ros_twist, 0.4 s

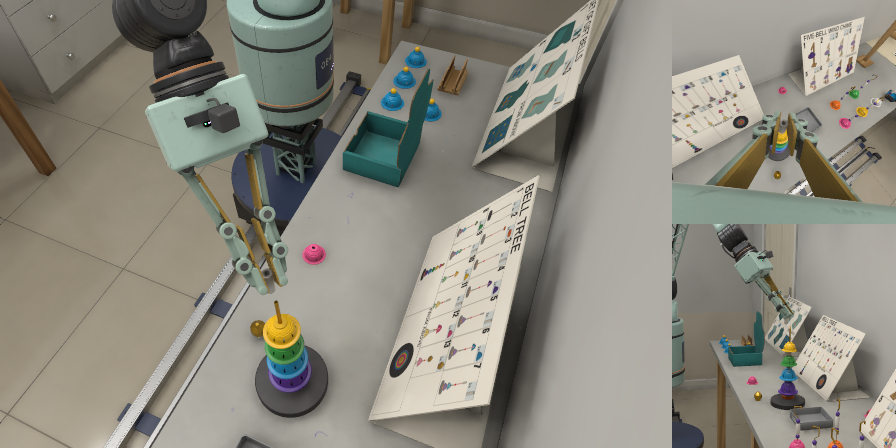R 451 -892 354, 51 -39 -77, -61 -79 0, 14. Base. Camera 679 -1186 935, -24 55 -80, 92 39 -1

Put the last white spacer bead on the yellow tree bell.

twist: {linear: {x: 0.025, y: -0.020, z: -0.004}, angular: {x: 0.01, y: 0.00, z: -0.02}}
gripper: {position: 0.000}
cmd_vel: {linear: {x: 0.000, y: 0.000}, angular: {z: 0.000}}
